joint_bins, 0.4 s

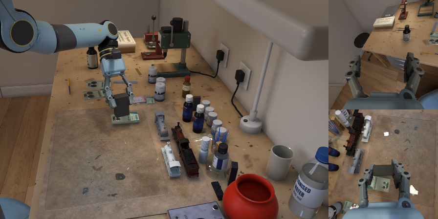R joints 15 1 65 -33 -101 -57, 364 -376 106, -34 -55 -76, -84 54 -1, 44. L joints -15 10 108 24 -34 141, 473 247 232, 85 -18 -50, -38 -86 -34, 104. Torso joints 652. Camera -246 -893 599, 72 43 -54, 54 -84 5

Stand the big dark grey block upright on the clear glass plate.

112 132 129 151 121 170 84 128 128 128 128 128 128 255 128
